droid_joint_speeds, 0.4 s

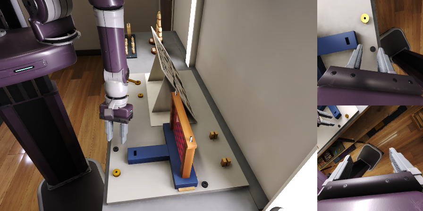R joints 12 -3 30 131 57 31 75, 319 -145 319, 16 40 -90, 67 -72 -21, 94. L joints 28 15 80 86 113 18 -7, 301 247 91, 21 -21 -96, -70 -71 0, 39. Torso joints 872. Base. Camera 749 143 602, -66 39 -64, 51 86 1

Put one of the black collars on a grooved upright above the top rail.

[0.00, 0.00, 0.00, 0.00, 0.00, 0.00, 0.00, 0.00, -0.04, -0.04, 0.14, -0.07, 0.09, 0.00, -0.08, 0.59, 0.000, 0.000, 0.000, 0.000]
